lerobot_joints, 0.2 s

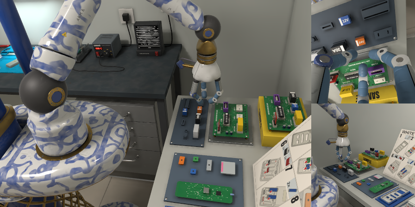R joints -60 43 -41 101 37 51 -35, 461 246 67, -3 2 -100, 79 61 -1, 24, tips 0 -20 146, 17 10 146, -17 10 147. Torso joints 521. Base. Camera 446 -527 629, -16 79 -59, 99 12 -11
{"j1.pos": -60.3, "j2.pos": 42.8, "j3.pos": -40.7, "j4.pos": 101.1, "j5.pos": 37.1, "j6.pos": 51.2, "j7.pos": -35.3, "grip.pos": 17, "thumb_x.pos": 0.0, "thumb_y.pos": -20.2, "thumb_z.pos": 146.4, "index_x.pos": 17.4, "index_y.pos": 10.1, "index_z.pos": 146.5, "middle_x.pos": -16.6, "middle_y.pos": 9.7, "middle_z.pos": 146.6, "t1.pos": 521.0, "forward.pos": 0.0, "left.pos": 0.0, "turn_left.pos": 0.0}

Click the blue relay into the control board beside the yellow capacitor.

{"j1.pos": -62.0, "j2.pos": 39.0, "j3.pos": -38.2, "j4.pos": 107.2, "j5.pos": 33.5, "j6.pos": 46.4, "j7.pos": -49.8, "grip.pos": 17, "thumb_x.pos": 0.0, "thumb_y.pos": -19.9, "thumb_z.pos": 146.3, "index_x.pos": 17.4, "index_y.pos": 9.8, "index_z.pos": 146.1, "middle_x.pos": -17.5, "middle_y.pos": 9.8, "middle_z.pos": 146.9, "t1.pos": 522.2, "forward.pos": 0.0, "left.pos": 0.1, "turn_left.pos": 0.0}
